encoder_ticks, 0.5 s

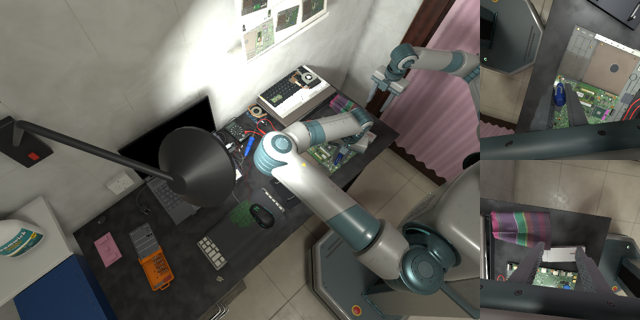R joints 68 61 -58 122 87 -106 -32, 497 -347 147, 0 0 -100, -100 1 0, 60. L joints 102 11 -104 119 95 -74 -136, 433 -30 121, -1 0 -100, 89 46 0, 19. Torso joints 626. Base. Camera 252 577 1131, 39 -27 -88, -65 -76 -5
2816,2743,1388,3434,3037,843,1683,60,3205,2175,865,3407,3125,1201,497,19,626,0,0,2048

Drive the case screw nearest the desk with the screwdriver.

2816,2743,1388,3434,3037,844,1683,60,3226,2169,843,3408,3132,1230,1270,0,626,0,0,2048
